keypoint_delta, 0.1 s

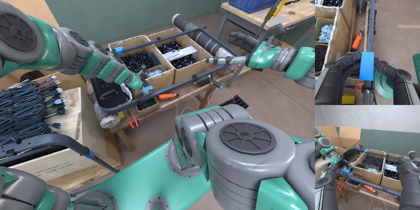R 221 256 396, -71 22 67, 67 -8 74, 126, tips 0 -75 146, 12 74 147, -12 74 147. L -47 509 433, 51 81 28, 48 0 -88, 20, tips 0 19 144, 12 -19 146, -12 -19 146. Camera 1478, 0 84 55, 100 0 0

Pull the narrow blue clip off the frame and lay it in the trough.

L520498536494499514507499488t500467481i500527488m500528487
